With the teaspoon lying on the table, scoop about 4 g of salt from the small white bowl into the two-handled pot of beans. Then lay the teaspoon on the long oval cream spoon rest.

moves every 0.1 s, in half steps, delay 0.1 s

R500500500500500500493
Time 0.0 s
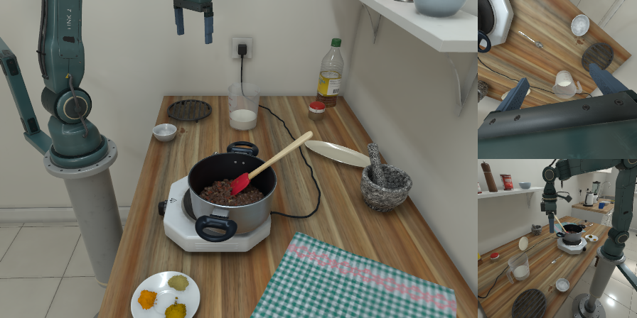C536 R469582513500600500426500568110

R502514495502496499500
R506538484504490498479
R511566471506484498500
R515586463507478497487
R517598458507474497500
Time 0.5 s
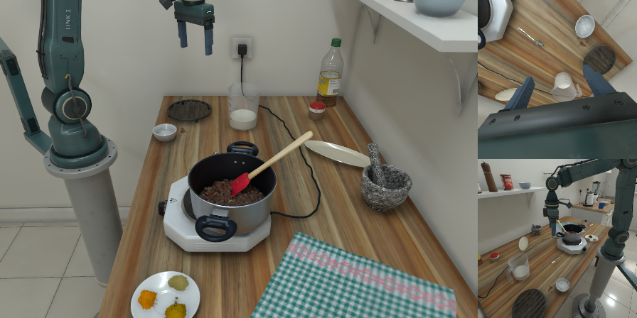C536 R471595508501600504419499559076

R516602456507474495487
R514600457508474494500
R516600456508474494487
R517598458507474495500
R516602456506474493487
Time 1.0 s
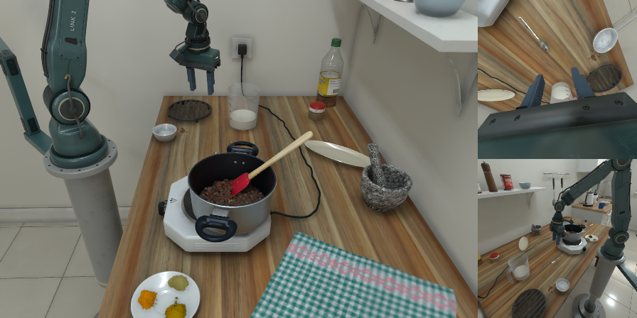C536 R476625495504599512406499535040

R514602457508474492500
R512602458509476490496
R515600459508476492500
R518600457507474495500
R526594458508470499500
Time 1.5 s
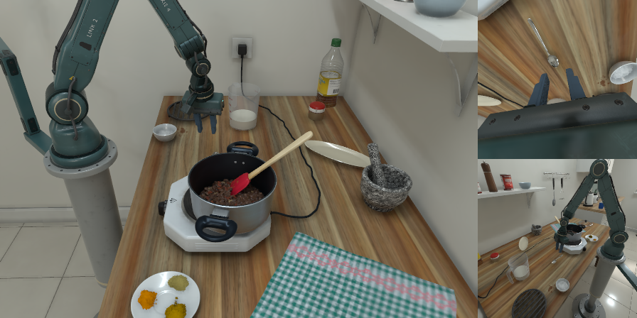C536 R480652484505598521401503512032

R532588458508468503500
R529578466507474506500
R517564479505484502500
R508542492503492501500
R503516497
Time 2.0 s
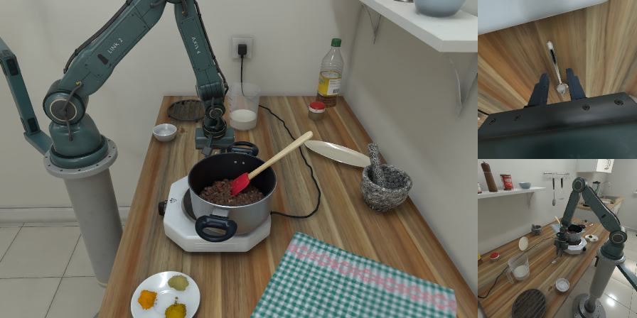C536 R485669478498597526400500495032

R502502499
hold
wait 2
R498508501500500500494
R499518503
R499522503
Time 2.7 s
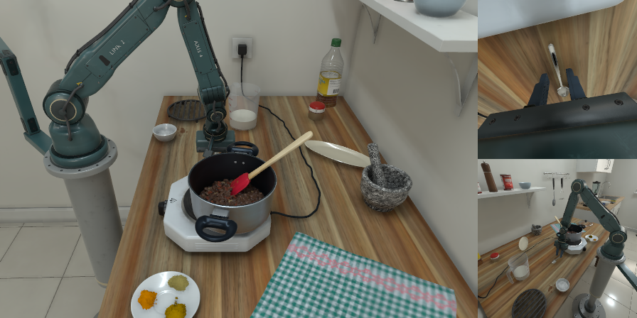C536 R485670478498597526400500495032

R500518500
R500510500
R500504500
hold
R500500500500500500474
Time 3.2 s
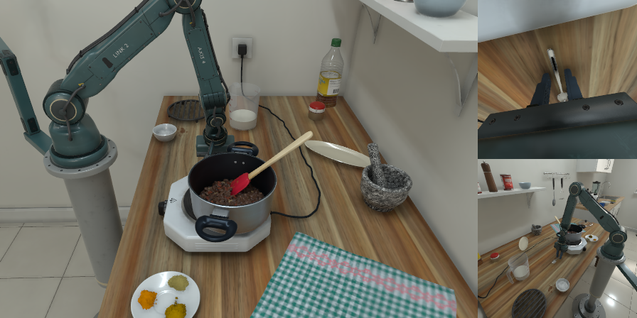C536 R485673478499597526400500495026

hold
hold
hold
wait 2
R492478506494500496500
R482456514488498492500
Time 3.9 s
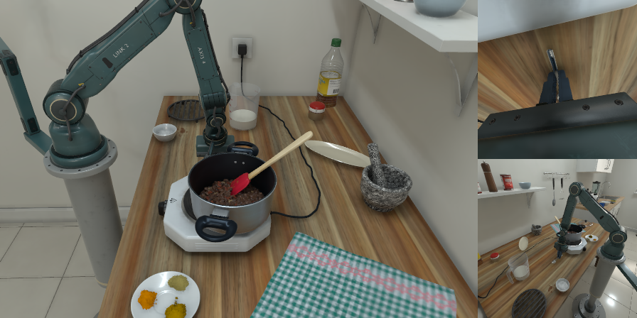C536 R484671478499597524400501495006

R467450525479496487500
R455454532472492486500
R451456539468488486500
R454456540466484486500
R456458539467484488500
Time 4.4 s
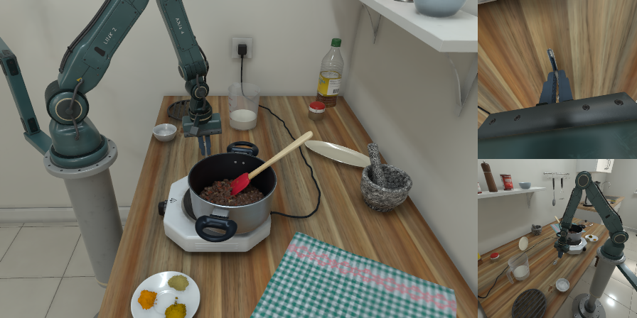C536 R473659487511599500402511485006

R456458539466484491500
R456460539466484493500
R456460539466482491500
R454460540466482491500
R454460540466484491500
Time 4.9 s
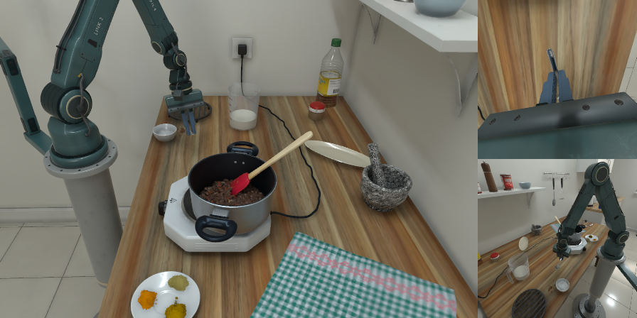C536 R463649496521594474406512467006

R454464540466486493500
R456472539465486494500
R455484537465486494500
R458496534465488495500
R465512526472490497500
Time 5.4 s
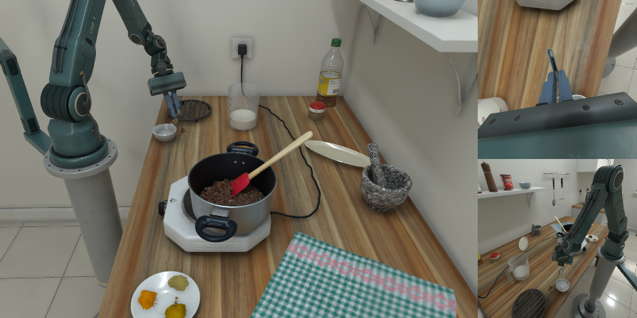C536 R449641507533578447413504452006

R477524517481494497500
R488518507
hold
R501502502
hold
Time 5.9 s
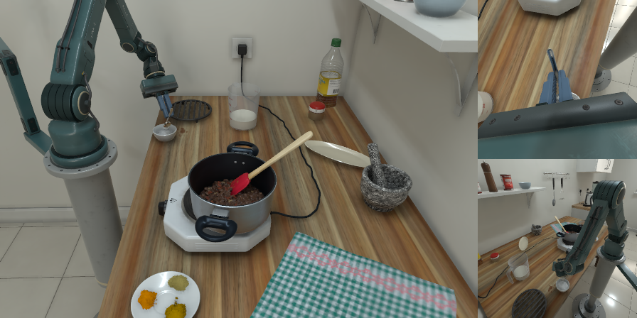C536 R446645510535573442414501449006

hold
R500512500498498501500
R500524500
R501530502501500502500
R501530502503500503500
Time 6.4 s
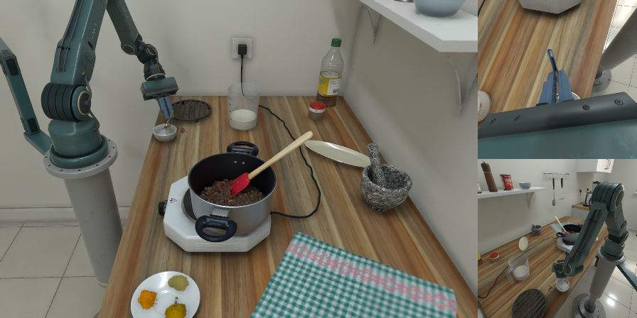C536 R446648510535573441414500448006

R500530500511500506500
R500530500517500510500
R502526499522500515500
R503522497524500516500
R501520497526500515500
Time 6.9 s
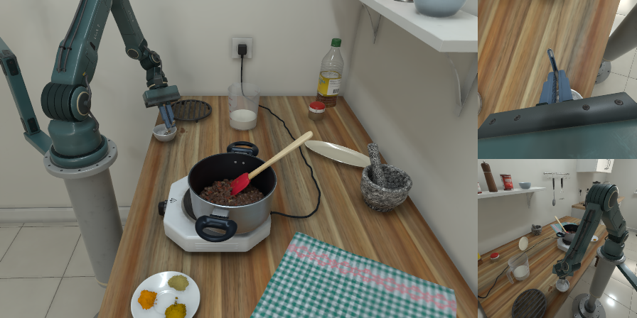C536 R447656510528583452414499448006

R499520498526500515500
R498518501524500516500
R496516506524500516500
R494516511526500515500
R492516512525500513500
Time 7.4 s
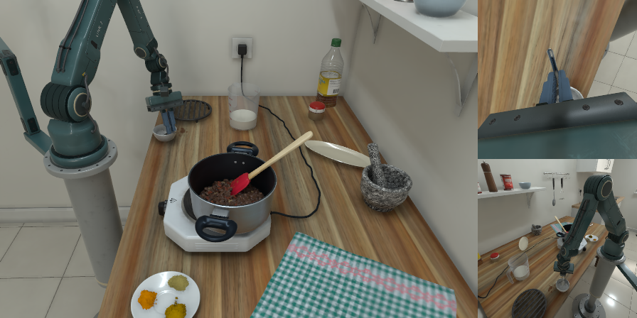C536 R446661510516595473414500448006

R494514511523500514500
R495510509524500516500
R498508505524500516500
R500506500524500516500
R501506497526500515500
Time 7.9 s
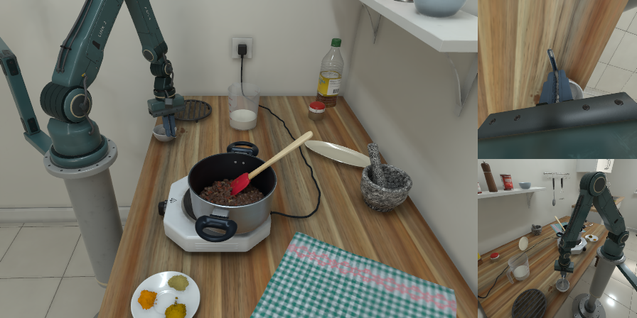C536 R445664513501600498414500448006

R501504497525500513500
R503504497523500514500
R504502494524500516500
R503502492524500516500
R503500492524500516500
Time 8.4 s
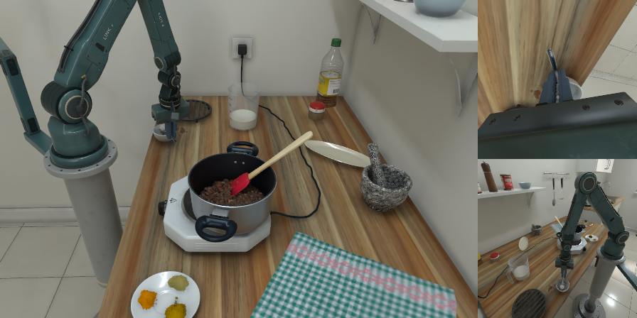C536 R445665511488597520414500448006

R505500491524500516500
R509498490523500512500
R505498491514500507500
hold
hold
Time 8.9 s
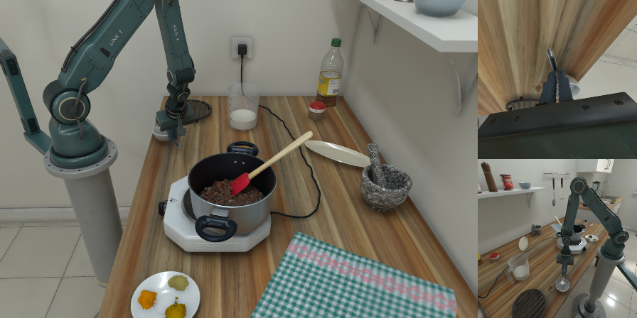C536 R447665509479591535414500448006

hold
hold
hold
hold
R505486496500504500500
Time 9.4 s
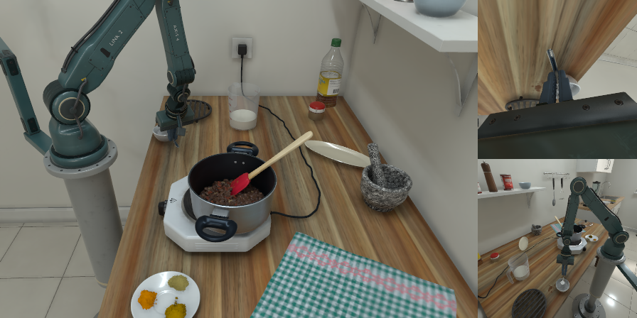C536 R447665509479592535414500448006

R512472488500508500500
R524462474500516500500
R535458461500524500500
R543456449500532500500
R549456442500536500500
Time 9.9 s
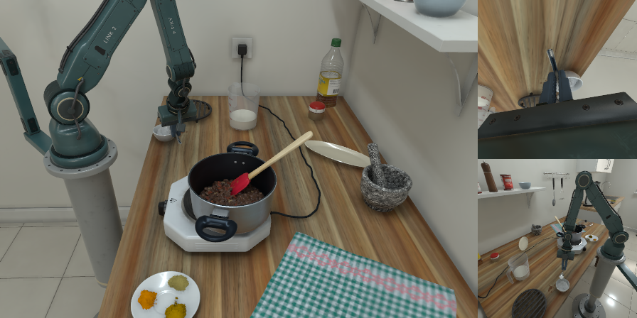C536 R453656503485591537408500461006

R552458438500538500500
R552460438498538501500
R550460439498538501500
R546460441500538500500
R543460442499540498500
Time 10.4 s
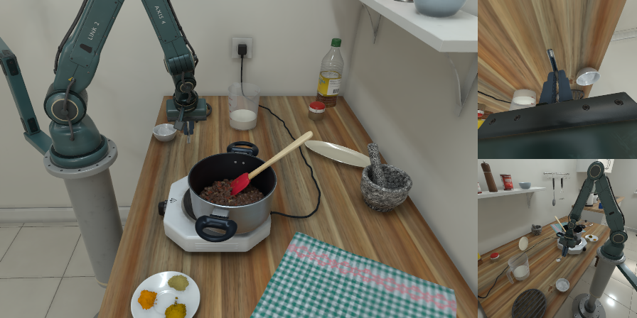C536 R467643485500592540400500499006

R538464442497540499500
R534468442496538500500
R530470443496538500500
R526470443496538500500
R522472445496538502500
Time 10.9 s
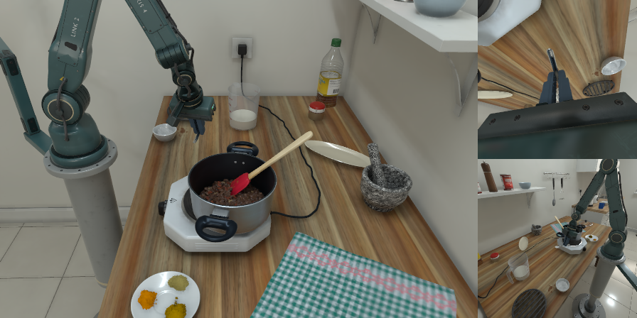C536 R475635471513593536405501532006

R518474446496538502500
R517474445496540500500
R513476444494538501500
R509478446493538503500
R509478446493538503500
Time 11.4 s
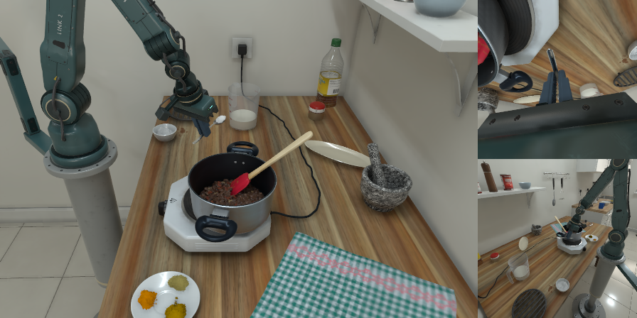C536 R480628454523594524425502566006

R509478446493538505500
R507480445492538506500
R505484446490536507500
R505486446491536508500
R503488446491536510500
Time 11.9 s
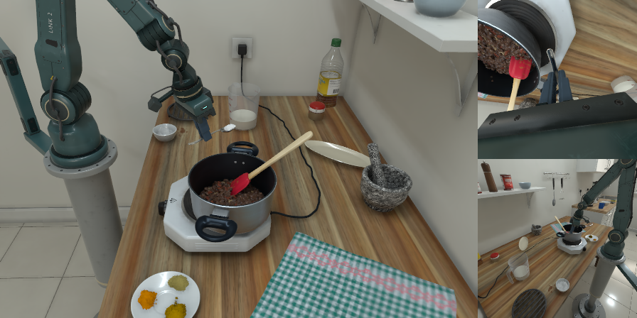C536 R482623440523597508452504587006

R503492446490536511500
R503496446490536513500
R502500449491534515500
R499502448490532517500
R498502446485522522500
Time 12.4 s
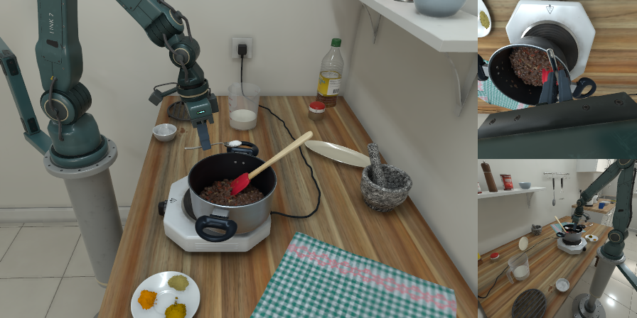C536 R482622425511599494482508598006

R499502448483508525500
R502496454480494528500
R503492462479484527500
R504490470481478526500
R506488473482476523500
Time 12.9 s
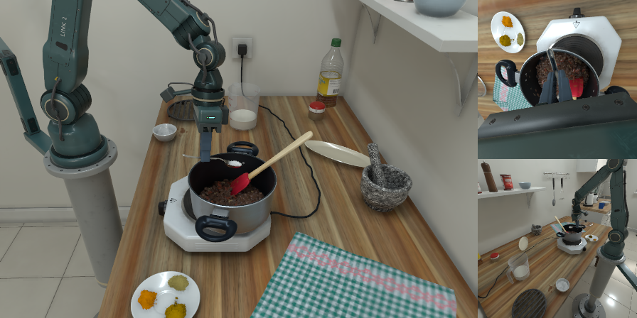C536 R482621415490597478475519595006

R509488476480476524500
R511490480479474522500
R512492482478474520500
R512492482477474518500
R513492484475476517500
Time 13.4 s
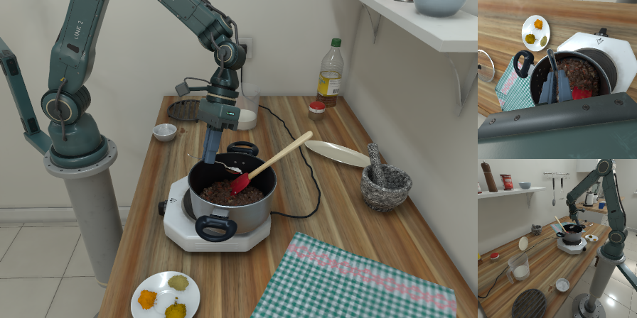C536 R485618409479588457450528582006

R511492484473476518500
R509492485474476516500
R507490486474476516500
R505490487471476515500
R506490489471478513500
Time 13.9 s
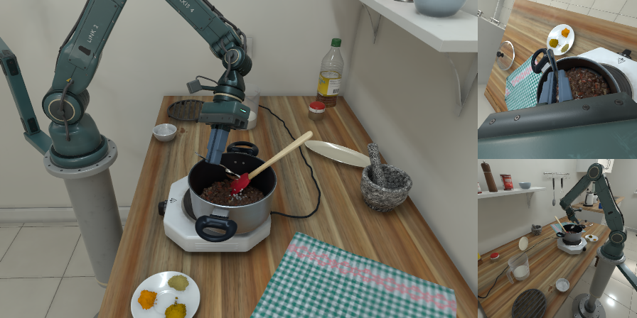C536 R488615404479569430427536557006

R504490489469480514500
R504490489469480514500
R505490491470478511500
R504490494469478509500
R503492497468478507500
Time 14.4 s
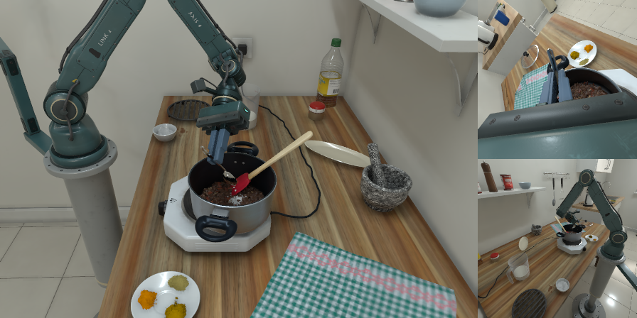C536 R489613402488546412415540533006

R503496497470478506500
R501500497473478503500
R500502500478480501500
R498504501483484501500
R498506501489488500500
